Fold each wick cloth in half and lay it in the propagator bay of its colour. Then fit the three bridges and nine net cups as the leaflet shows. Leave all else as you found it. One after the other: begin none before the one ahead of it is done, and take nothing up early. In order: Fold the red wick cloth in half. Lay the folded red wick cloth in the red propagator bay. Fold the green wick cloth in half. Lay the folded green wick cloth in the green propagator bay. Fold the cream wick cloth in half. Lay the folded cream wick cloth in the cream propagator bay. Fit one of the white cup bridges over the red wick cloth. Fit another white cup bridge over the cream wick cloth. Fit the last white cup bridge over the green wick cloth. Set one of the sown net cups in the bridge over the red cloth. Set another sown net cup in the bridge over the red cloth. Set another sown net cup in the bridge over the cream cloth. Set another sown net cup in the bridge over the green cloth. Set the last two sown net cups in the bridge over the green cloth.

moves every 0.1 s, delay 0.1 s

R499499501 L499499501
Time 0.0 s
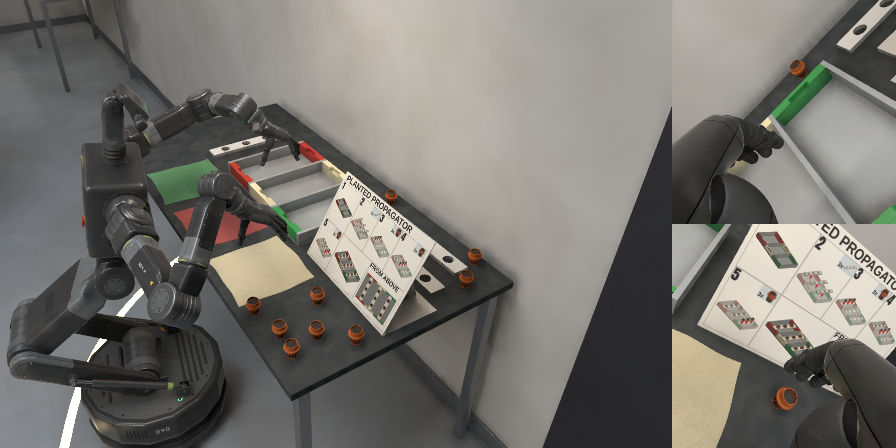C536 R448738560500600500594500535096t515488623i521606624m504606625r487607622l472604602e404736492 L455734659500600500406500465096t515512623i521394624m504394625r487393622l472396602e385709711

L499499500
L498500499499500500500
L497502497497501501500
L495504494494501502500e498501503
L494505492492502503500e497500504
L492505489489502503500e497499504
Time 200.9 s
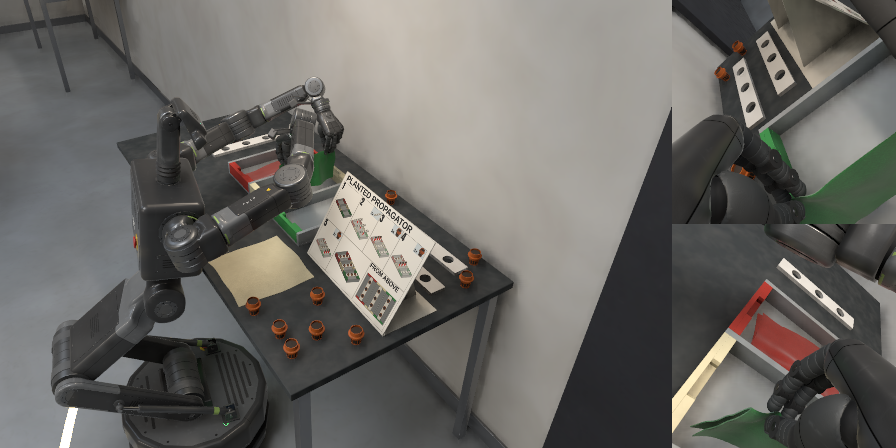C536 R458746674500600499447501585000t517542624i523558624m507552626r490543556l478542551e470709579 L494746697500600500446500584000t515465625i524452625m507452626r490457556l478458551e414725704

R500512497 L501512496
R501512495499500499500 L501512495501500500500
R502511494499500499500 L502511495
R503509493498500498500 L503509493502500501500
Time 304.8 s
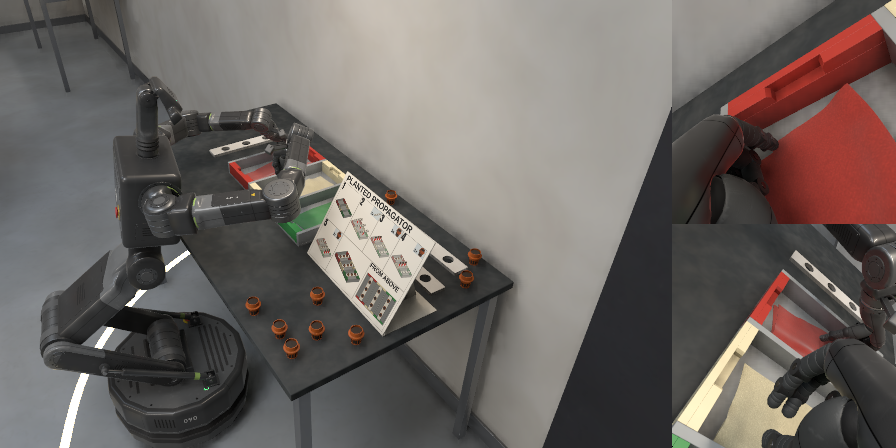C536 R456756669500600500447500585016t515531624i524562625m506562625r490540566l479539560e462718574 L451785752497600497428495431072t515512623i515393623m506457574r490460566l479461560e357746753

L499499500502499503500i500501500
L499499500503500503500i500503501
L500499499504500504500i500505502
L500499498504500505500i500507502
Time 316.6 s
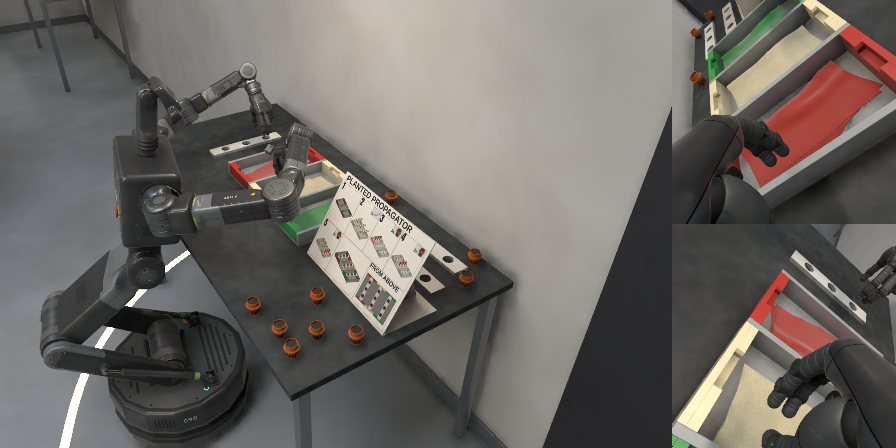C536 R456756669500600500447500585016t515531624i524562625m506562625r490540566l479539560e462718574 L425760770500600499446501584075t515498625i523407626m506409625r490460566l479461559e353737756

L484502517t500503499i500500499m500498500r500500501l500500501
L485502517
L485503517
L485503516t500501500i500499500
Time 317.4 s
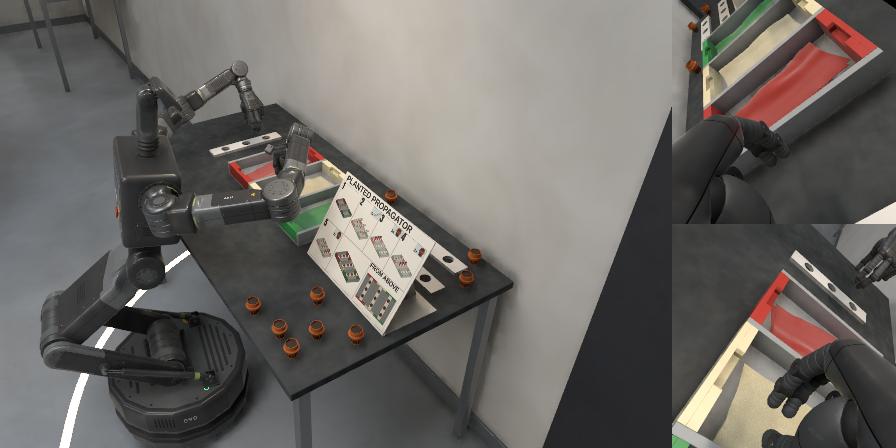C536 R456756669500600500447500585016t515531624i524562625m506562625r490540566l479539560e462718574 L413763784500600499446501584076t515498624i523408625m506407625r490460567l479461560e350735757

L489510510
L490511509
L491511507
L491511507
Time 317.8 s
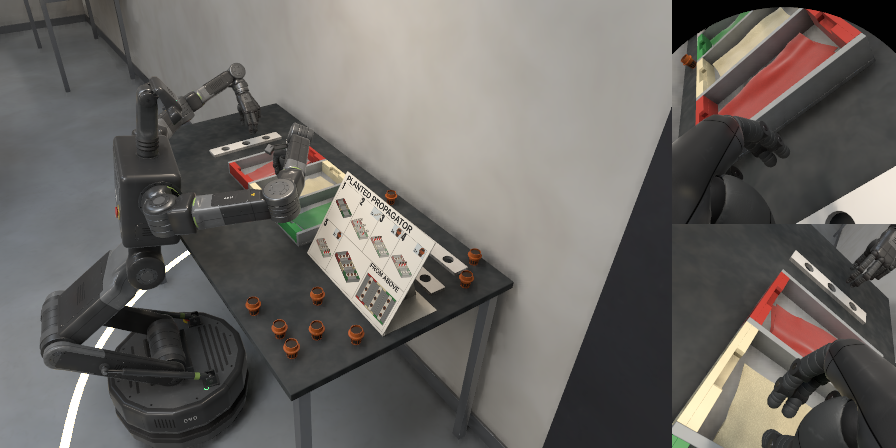C536 R456756669500600500447500585016t515531624i524562625m506562625r490540566l479539560e462718574 L409768788500600499446501584076t515498624i523408625m506407625r490460567l479461560e349735757

L492512506
L493512505
L495511503
L497510501
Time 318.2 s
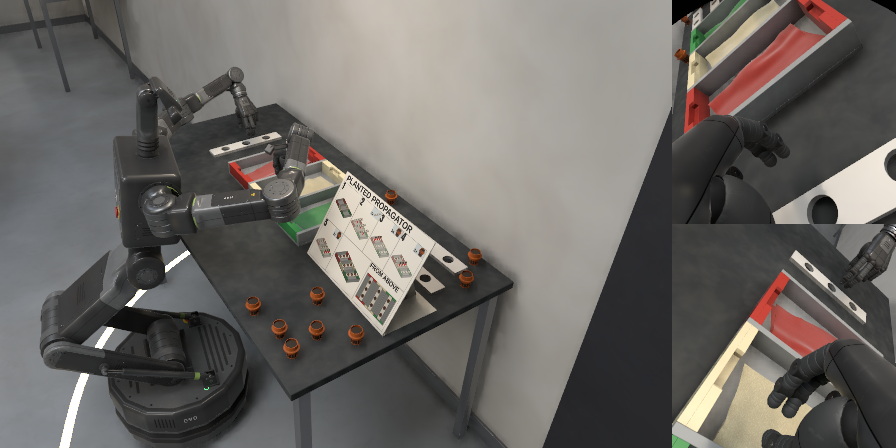C536 R456756669500600500447500585016t515531624i524562625m506562625r490540566l479539560e462718574 L407773791500600499446501584076t515498624i523408625m506407625r490460567l479461560e349737756

L498510500
L499509499
L499508499
L500506498
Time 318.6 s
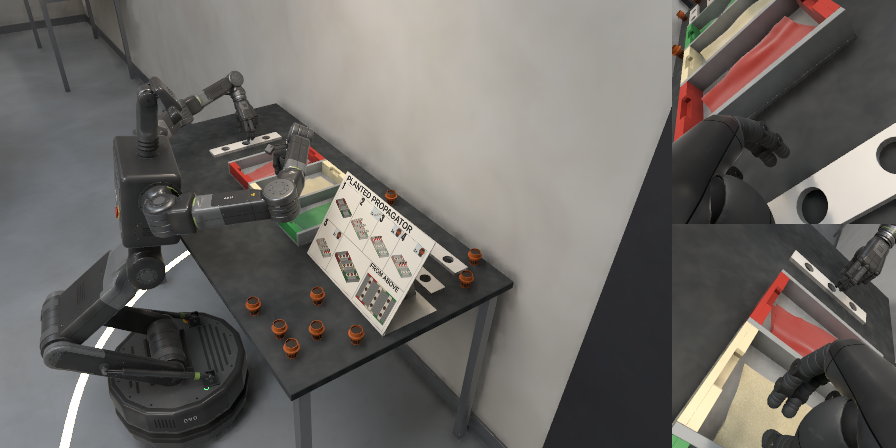C536 R456756669500600500447500585016t515531624i524562625m506562625r490540566l479539560e462718574 L406777792500600499446501584076t515498624i523408625m506407625r490460567l479461560e348738756

L500503498
L500500498
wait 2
L499500499t500499500i500501500m500501500
L499502499t500489501i500506501m500505500r500500498l500500499
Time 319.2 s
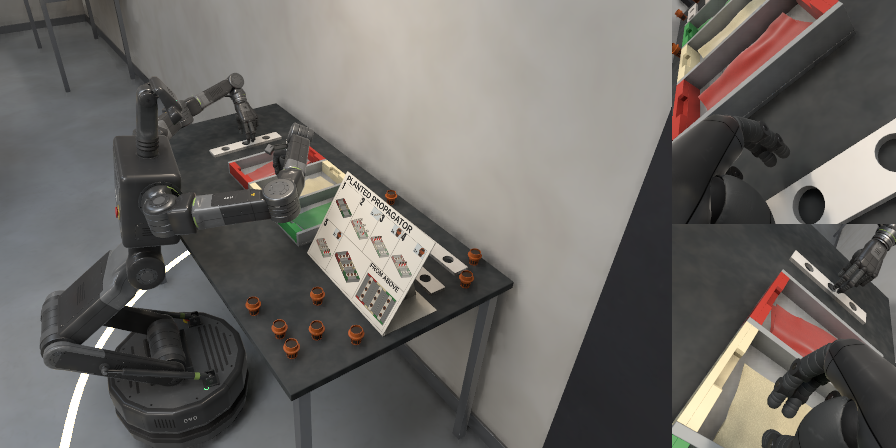C536 R456756669500600500447500585016t515531624i524562625m506562625r490540566l479539560e462718574 L406779792500600499446501584076t515498624i523408625m506407625r490460567l479461560e348739756

L499504499t500498500i500503500m500502500r500500499
L499505499501501500500t500492500i500505500m500504500
L499506499t501481498i500511500m500510499r500500498l500500498
L499507498t500502500i500499500m500501500r500500501l500500501
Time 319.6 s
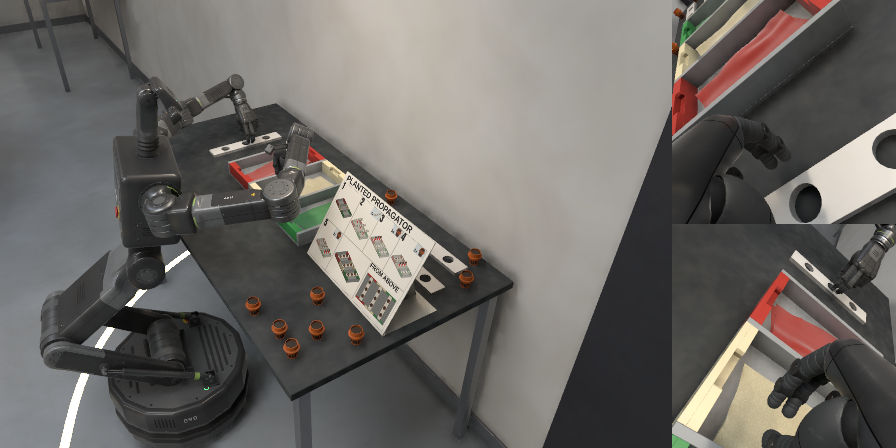C536 R456756669500600500447500585016t515531624i524562625m506562625r490540566l479539560e462718574 L406781792500600500446500584067t515493625i523412625m506411625r490460565l478461559e348740756

L499507498r500500501
L499506499
L499505499
L499504499
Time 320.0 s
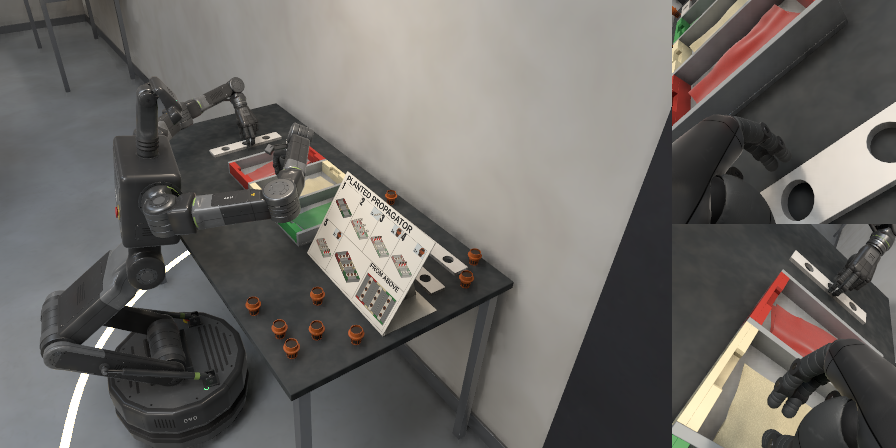C536 R456756669500600500447500585016t515531624i524562625m506562625r490540566l479539560e462718574 L406784792500600500447500585066t515493625i523412625m506412625r490460566l478461560e348741756

L500503499
L500502499
L499502498
L499502498
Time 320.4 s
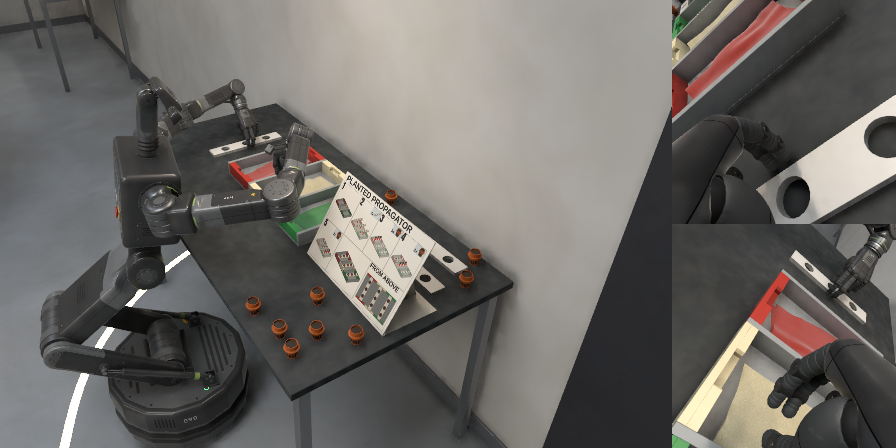C536 R456756669500600500447500585016t515531624i524562625m506562625r490540566l479539560e462718574 L406786792500600500447500585068t515495625i523412625m506412625r490460566l478461560e348741756

hold
L500500499
hold
hold
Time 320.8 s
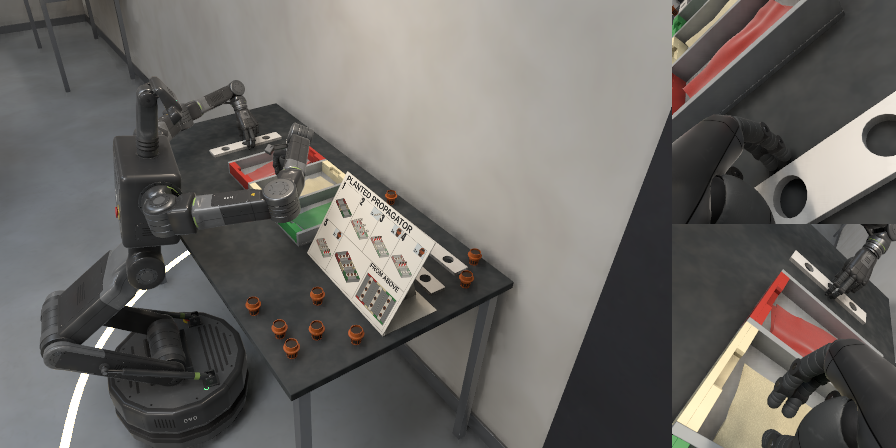C536 R456756669500600500447500585016t515531624i524562625m506562625r490540566l479539560e462718574 L406787792500600500447500585068t515495625i523412625m506412625r490460566l478461560e348742756

hold
Lt500497500i500505500m500505500
hold
L499499498t500497500m500505500
Lt500497500i500505500m500505500
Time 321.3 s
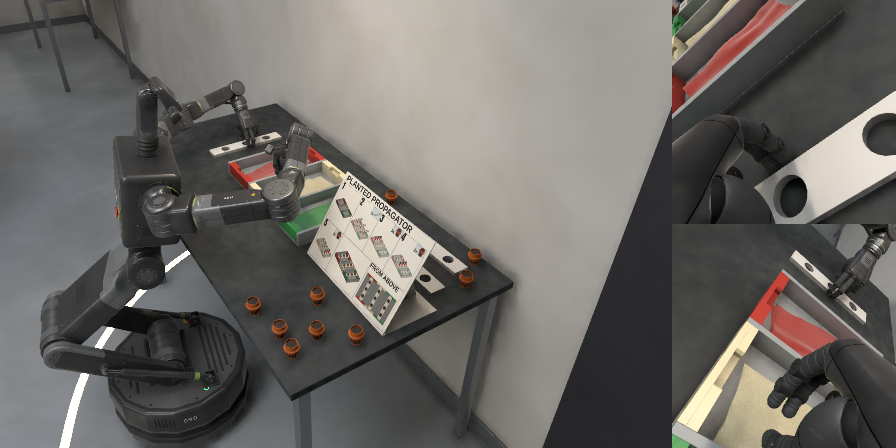C536 R456756669500600500447500585016t515531624i524562625m506562625r490540566l479539560e462718574 L406787792500600500447500585062t515493625i523416625m506416625r490460566l478461560e348742756

Lt500497500i500505500m500505500
Lt500497500i500505500
Lt500496500i500505500m500505500
Li501500500m500502500
Lt500496500i500499500m500499500
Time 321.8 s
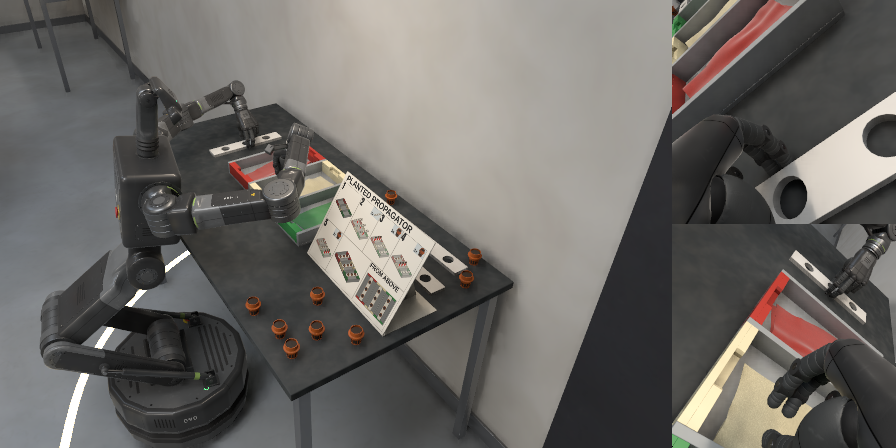C536 R456756669500600500447500585016t515531624i524562625m506562625r490540566l479539560e462718574 L406787792500600500447500585053t515489625i523421626m506421625r490460566l478461560e348742756

Lt500500499i500501500m500501500
Lt500492499i499506499m500505499r500500499l501500498
Lt501485498i499511499m500510498r500500497
Lt501479497i499512498m500512497l501500497
Lm500510498r500500497
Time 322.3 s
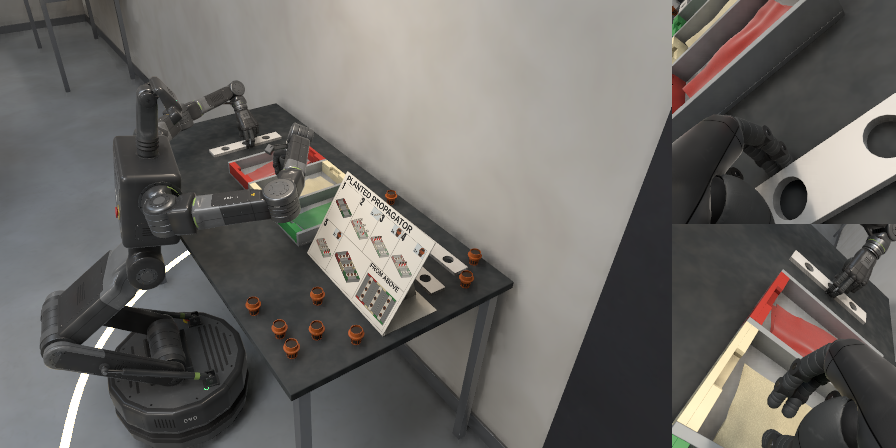C536 R456756669500600500447500585016t515531624i524562625m506562625r490540566l479539560e462718574 L406787792500600500447500585049t515487624i523422625m506422625r490460564l479461558e348742756

Lt501477496i499512498m500511497r500500497l501500497
Lr500500497
Lr500500497l500500498
Lr500500497l500500498
hold
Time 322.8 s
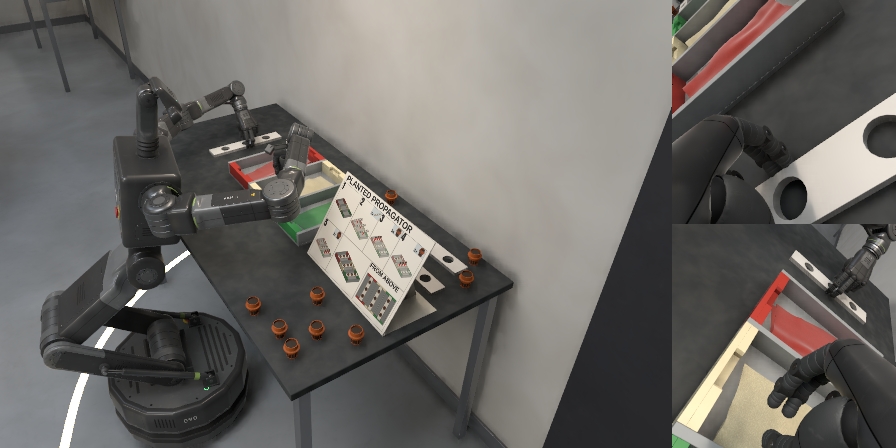C536 R456756669500600500447500585016t515531624i524562625m506562625r490540566l479539560e462718574 L406787792500600500447500585048t515486624i523423625m506422625r490460560l479460554e348742756

Lr500499497l500499498
hold
L499498499
L499497499r499499499l500499498
L499495499
L500493498
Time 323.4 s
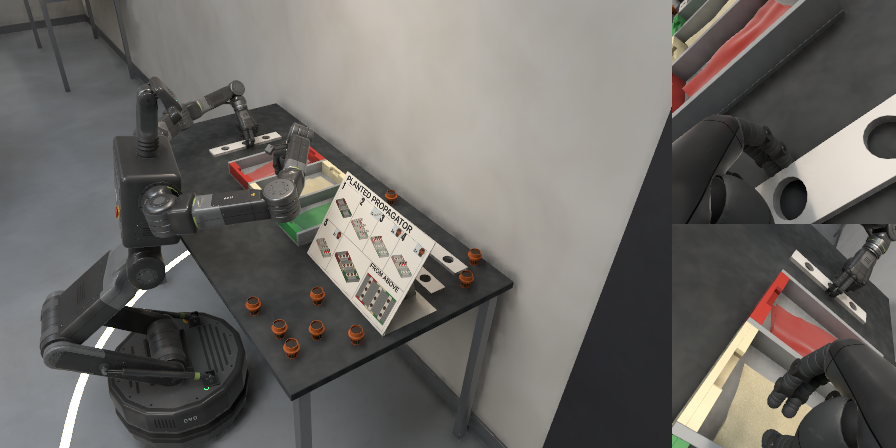C536 R456756669500600500447500585016t515531624i524562625m506562625r490540566l479539560e462718574 L406787792500600500447500584048t515486624i523423625m506422625r490459557l478459552e348742756

L500491498t502478496r500498499
L500490498
L499488498
L500487497
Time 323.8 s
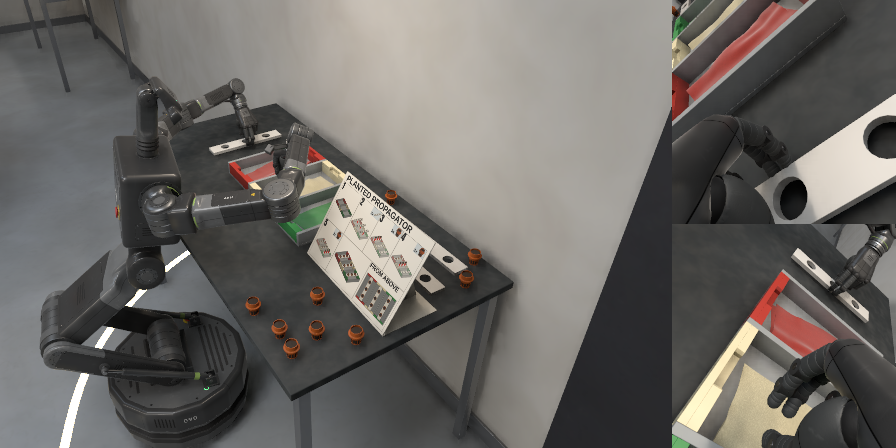C536 R456756669500600500447500585016t515531624i524562625m506562625r490540566l479539560e462718574 L406785792500600500447500585048t515486624i523423625m506422625r490457556l478459551e348741756

L501486496
L502485495
L503483494
L503482493e500492501
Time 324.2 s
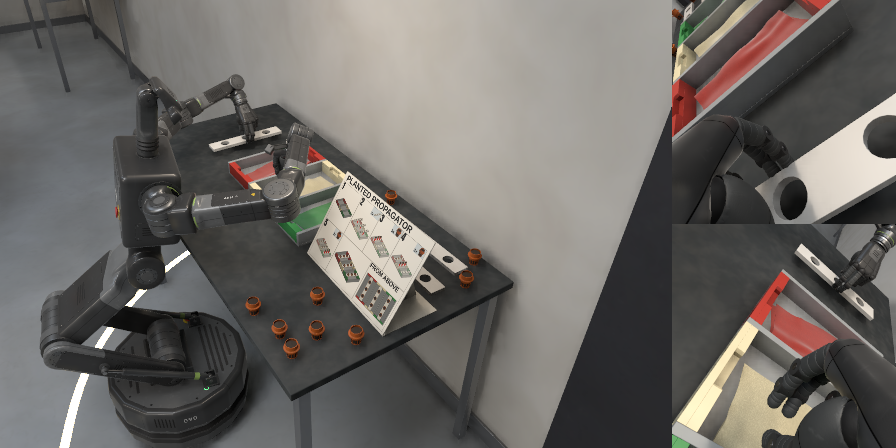C536 R456756669500600500447500585016t515531624i524562625m506562625r490540566l479539560e462718574 L407780791500600500447500585048t515486624i523423625m506422625r490457556l478459551e348740756

L504482492
L504482491
L505483490
L506485488
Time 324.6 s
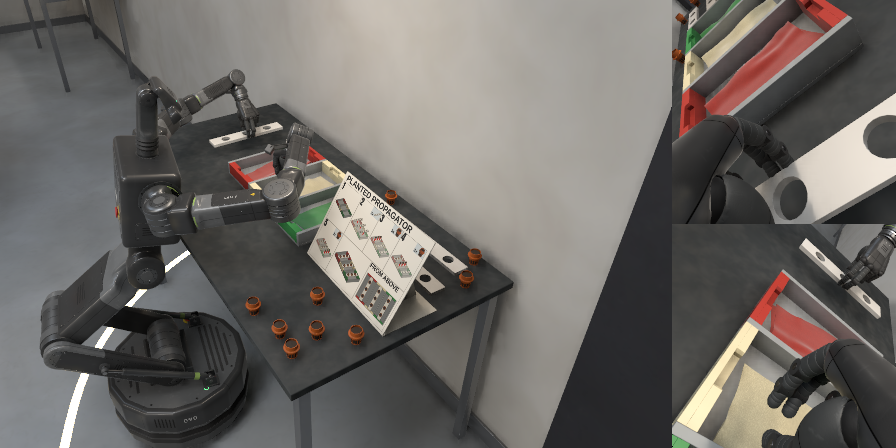C536 R456756669500600500447500585016t515531624i524562625m506562625r490540566l479539560e462718574 L409773788500600500447500585048t515486624i523423625m506422625r490457556l478459551e347737757

L508487486
L510489483
L512491481
L513493480
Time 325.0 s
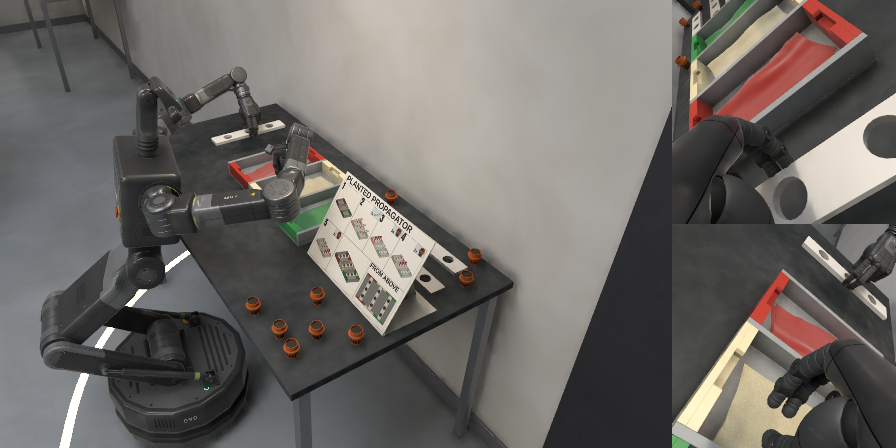C536 R456756669500600500447500585016t515531624i524562625m506562625r490540566l479539560e462718574 L412769783500600500447500585048t515486624i523423625m506422625r490457556l478459551e346737757

L513494479
L513494479
L513495479
L513496479
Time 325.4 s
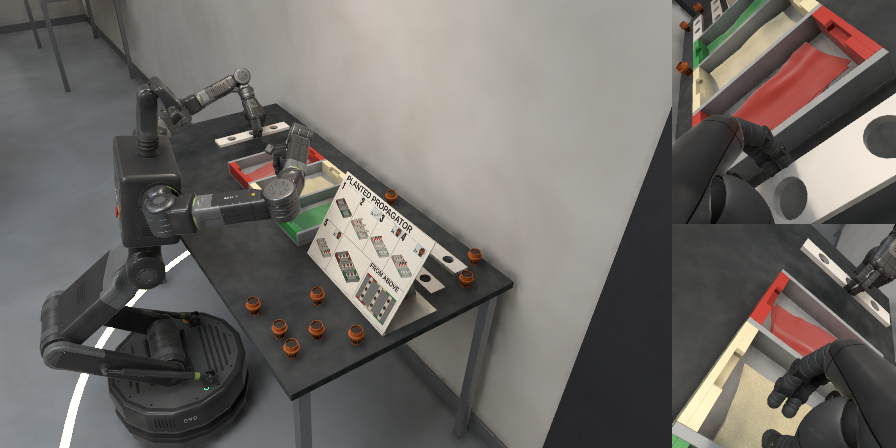C536 R456756669500600500447500585016t515531624i524562625m506562625r490540566l479539560e462718574 L418768775500600500447500585048t515486624i523423625m506422625r490457556l478459551e347738757

L513498478
L513498478
L513499478
L513499479
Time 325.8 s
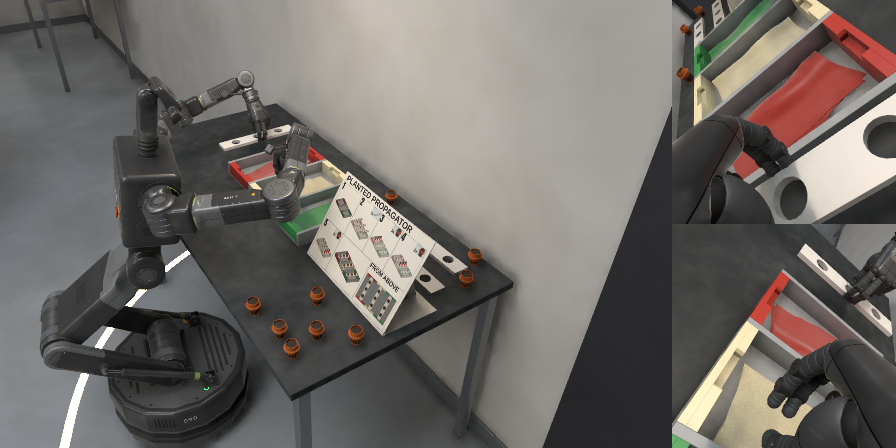C536 R456756669500600500447500585016t515531624i524562625m506562625r490540566l479539560e462718574 L423767767500600500447500585048t515486624i523423625m506422625r490457556l478459551e348739756

L513499479e506499500
L513498479e506501499
L513498479e508501499
L513498478
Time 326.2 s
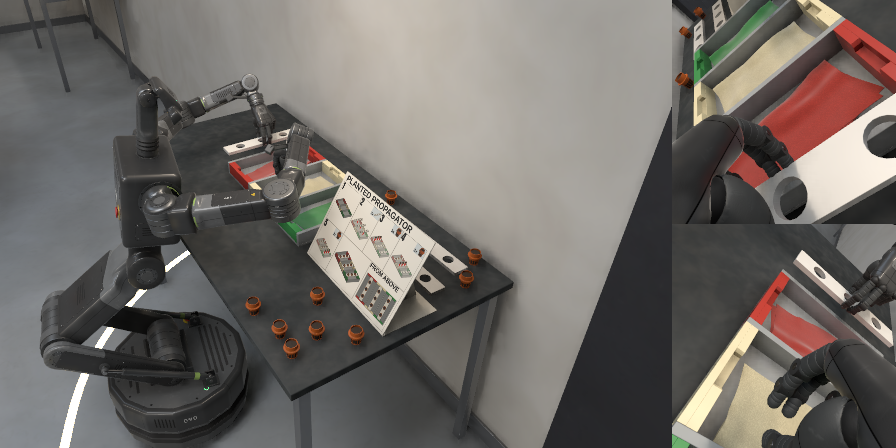C536 R456756669500600500447500585016t515531624i524562625m506562625r490540566l479539560e462718574 L429768759500600500447500585048t515486624i523423625m506422625r490457556l478459551e349739756

L513499479
L513499478
L513499478
L513498479
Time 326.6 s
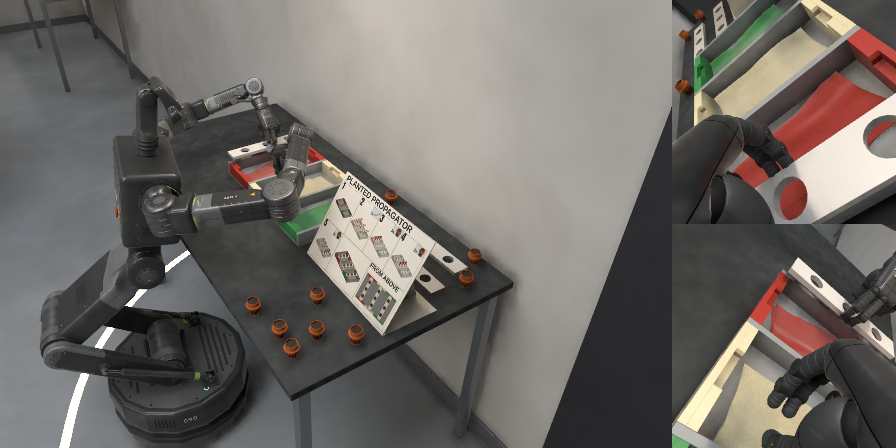C536 R456756669500600500447500585016t515531624i524562625m506562625r490540566l479539560e462718574 L434768751500600500447500585048t515486624i523423625m506422625r490457556l478459551e353741755

L513499479
L512499480
L511500481
L509501483
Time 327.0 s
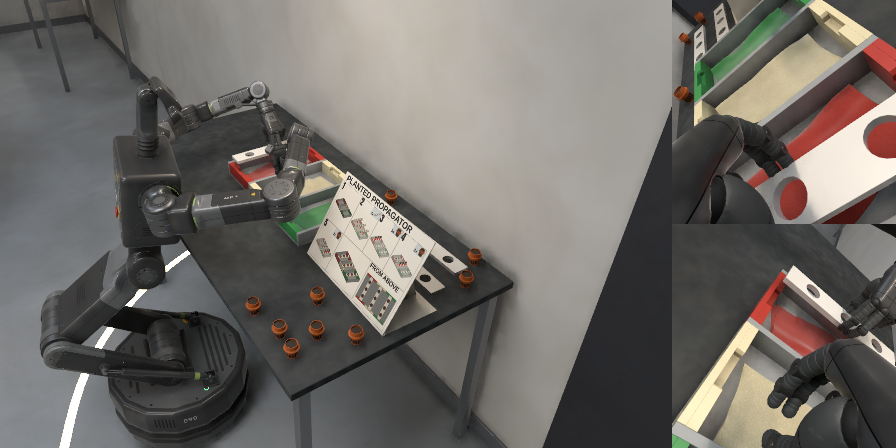C536 R456756669500600500447500585016t515531624i524562625m506562625r490540566l479539560e462718574 L439768744500600500447500585048t515486624i523423625m506422625r490457556l478459551e357742755

L508501485
L507502486
L507502487
L506503489
